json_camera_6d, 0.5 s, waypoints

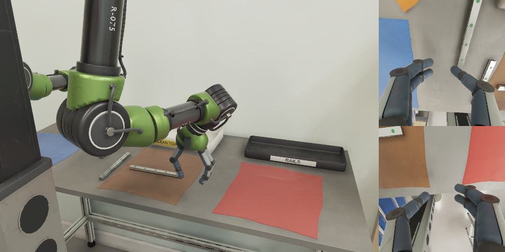R 8 142 906, 1 93 37, 95 11 -30, 49, tips 0 -34 146, 12 33 147, -12 32 147. L -372 38 1259, 0 93 36, 94 13 -32, 33, tips 0 26 145, 12 -24 147, -12 -24 147. Base. Camera 566, 0 -93 -37
{"right": {"position": [0.008, 0.142, 0.906], "rotation": [0.325, -0.348, 0.879, 0.946, 0.113, -0.304], "gripper": 0.049, "thumb": [0.000, -0.034, 0.146], "index": [0.012, 0.033, 0.147], "middle": [-0.012, 0.032, 0.147]}, "left": {"position": [-0.372, 0.038, 1.259], "rotation": [0.344, -0.341, 0.875, 0.939, 0.126, -0.320], "gripper": 0.033, "thumb": [0.000, 0.026, 0.145], "index": [0.012, -0.024, 0.147], "middle": [-0.012, -0.024, 0.147]}, "base": [0.000, 0.000, 0.000]}

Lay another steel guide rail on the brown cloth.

{"right": {"position": [0.005, 0.140, 0.905], "rotation": [0.324, -0.351, 0.879, 0.946, 0.110, -0.305], "gripper": 0.050, "thumb": [0.000, -0.033, 0.146], "index": [0.012, 0.033, 0.147], "middle": [-0.012, 0.033, 0.147]}, "left": {"position": [-0.375, 0.038, 1.258], "rotation": [0.343, -0.343, 0.874, 0.939, 0.123, -0.320], "gripper": 0.033, "thumb": [0.000, 0.026, 0.145], "index": [0.012, -0.025, 0.147], "middle": [-0.012, -0.025, 0.147]}, "base": [0.034, -0.054, -0.017]}
